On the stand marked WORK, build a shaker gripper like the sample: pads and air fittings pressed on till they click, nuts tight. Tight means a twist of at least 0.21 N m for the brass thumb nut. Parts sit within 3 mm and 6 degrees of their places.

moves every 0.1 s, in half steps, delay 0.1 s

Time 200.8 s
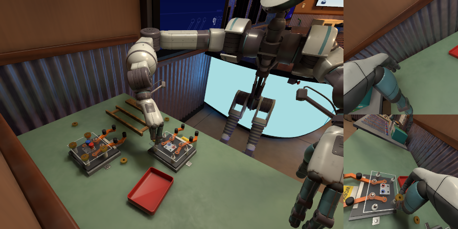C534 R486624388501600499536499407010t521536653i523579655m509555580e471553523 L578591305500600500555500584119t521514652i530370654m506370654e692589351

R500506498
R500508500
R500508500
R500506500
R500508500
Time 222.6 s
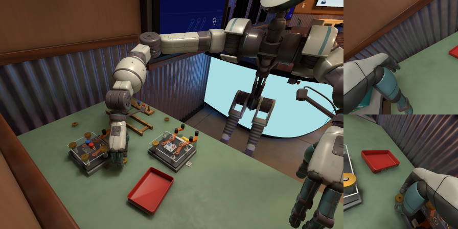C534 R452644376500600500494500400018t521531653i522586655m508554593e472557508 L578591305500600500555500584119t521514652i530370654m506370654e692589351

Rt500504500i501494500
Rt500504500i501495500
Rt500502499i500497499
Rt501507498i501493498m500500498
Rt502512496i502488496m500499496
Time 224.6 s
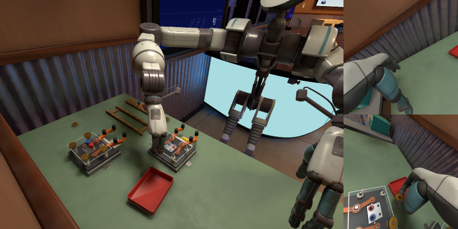C534 R497619372499600499510499401011t521536653i524579655m509556579e472544507 L578591305500600500555500584119t521514652i530370654m506370654e692588351

R548520497500492498500
R515528499500496498500
R498522500
hold
hold
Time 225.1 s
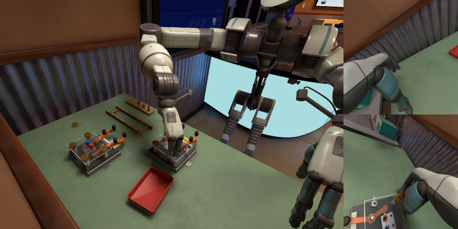C534 R505623371500600500515500401011t521536653i524579655m509556579e472546505 L578591305500600500555500584119t521514652i530370654m506370654e692588351

hold
hold
hold
hold
hold
R499502504499500498500t503513497
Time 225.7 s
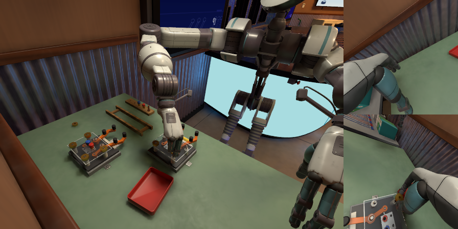C534 R505623371500600500515500401011t521536653i524579655m509556579e472546505 L578591305500600500555500584119t521514652i530370654m506370654e692588351

R497506505495500495500
R497508503
R498506501
R500506500
R502506499
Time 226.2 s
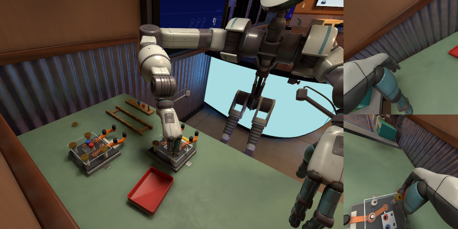C534 R505624372503600498515497401011t522536653i524579655m509556579e472547507 L578591305500600500555500584119t521514652i530370654m506370654e692588351

R502508499
R500508500
R500508502
R500508500
R500506500
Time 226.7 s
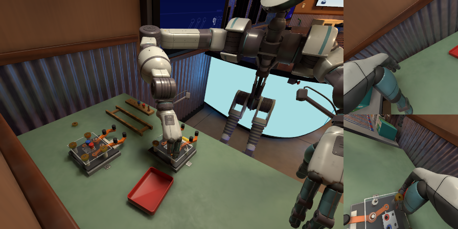C534 R505627372503600498515498401011t522536653i524579655m509556579e472548506 L578591305500600500555500584119t521514652i530370654m506370654e692588351

R500506500
hold
hold
hold
hold
R500500508498500501500t501506498i501493498
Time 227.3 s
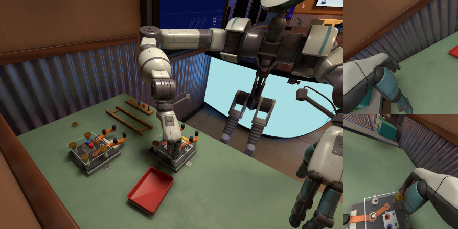C534 R505628372503600498515497401011t522536653i524579655m509556579e472549506 L578591305500600500555500584119t521514652i530370654m506370654e692588351

R496500516495500503500t500501500i500500501
R477500517497500503500t500499500i500499500e497496522
R461500509t500497500i500498499e498494516
R470502479t500497500e502498482
R497502452e505500452
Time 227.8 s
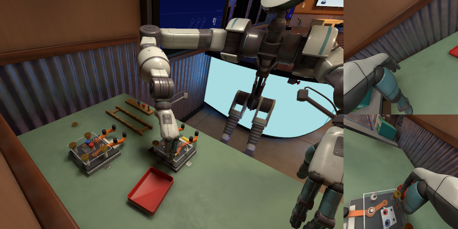C534 R500627373501600496515496401013t522536653i523582655m509556579e472548508 L578591305500600500555500584119t521514652i530370654m506370654e692588351

R527504465i500501500m500499505e505500462
R545500494t500499501m500500507e503498488
R554494507m500500507e501494496
R559498512m500500503
R540498530t511509500m500500503
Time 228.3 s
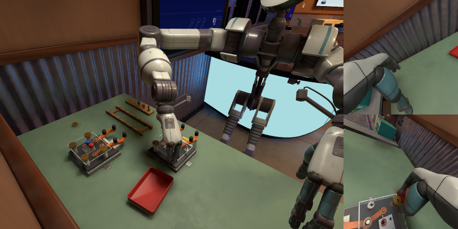C534 R506628369500600496515496401022t513526654i523582655m509555585e472548504 L577591305500600500555500584119t521514652i530370654m506370654e692588351

R506496545t508511499
R474502533t502503499m500499504
R453502505t498500500m500499504
R446502493i499499500m500500502e499496504
R442502492500500500500t498499500m500500502e500494502
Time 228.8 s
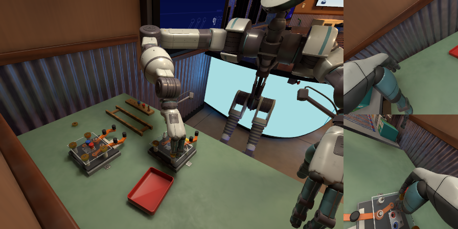C534 R507627375501600495515495401015t523535653i524587656m509554591e472549509 L578591305500600500555500584119t521514652i530370654m506370654e692589351

R466502471i499491499m500500501
R497498450i500495499
R529500466i500499500
R547500495i500501500m500500501
R553500509
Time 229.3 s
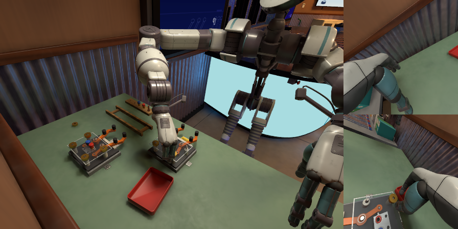C534 R503628368501600496515496401014t517533653i523581655m509554592e472548504 L578591305500600500555500584119t521514652i530370654m506370654e692589351

R557500511t508503500
R538500530t511509500e498494518
R508500545t509511499
R476500531t502504500
R455502506t499500500
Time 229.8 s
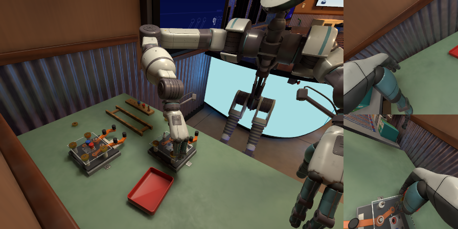C534 R511627374500600495515495401013t523535653i523582655m509554593e472548508 L578591305500600500555500584119t521514652i530370654m506370654e692589351

R444500493t497498500
R440502492
R468504472i500492498e503496478
R499500451
R529498466i500499500
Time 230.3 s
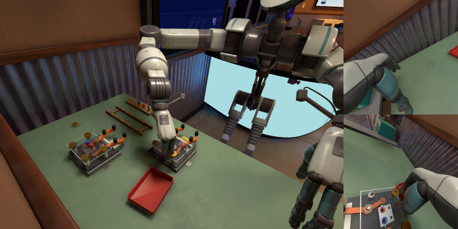C534 R500628371501600495515495401013t521534653i523581655m509554593e472548505 L577591306500600500555500584119t521514652i530370654m506370654e692588351

R546502497i500501500
R554498507
R555500509t508504500
R536500529t511510500e498496518
R508498545t508512499e493494546
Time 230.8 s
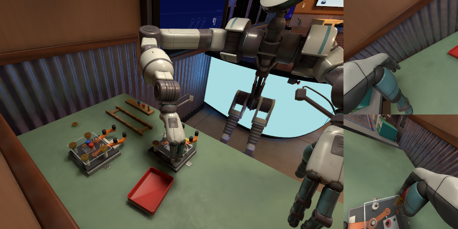C534 R510628370501600496516495401018t520529654i523582654m509554593e472548505 L577591306500600500555500584119t521514652i530370654m506370654e692588351

R476498531t502504500e495496538
R455502506t499499500
R444500493t497498500
R442504492
R465504473i500492500
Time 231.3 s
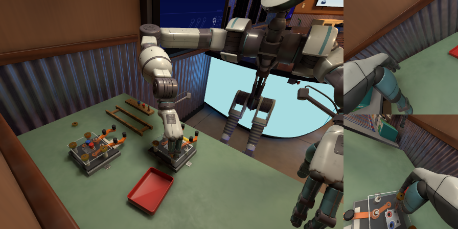C534 R502628374501600495516495401016t522535653i523587655m509554593e472548510 L578591305500600500555500584119t521514652i530370654m506370654e692589351

R497500452i500495500
R529500466i500499500e505494460
R547500495i500501500
R554498507
R557500511t508503500
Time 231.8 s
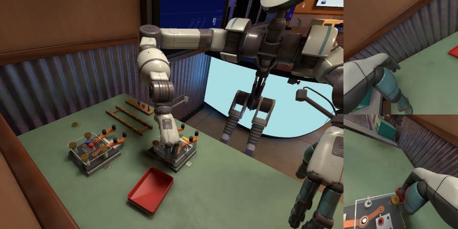C534 R505628368500600496515496401019t513529653i523581655m509554593e472547504 L578591305500600500555500584119t521514652i530370654m506370654e692589351

R538500530t512509500
R508500545t509512499
R474500531t502504500e495494538
R453500505t498500500
R446500493
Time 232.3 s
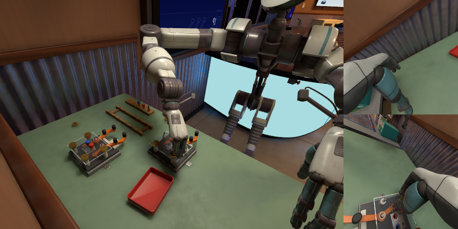C534 R508628375501600495516495401013t524536653i523584656m509554593e472547509 L578591305500600500555500584119t521514652i530370654m506370654e692589351

R442502492
R465504473i500492498
R497500452
R529500466i500499500e505494460
R542500496
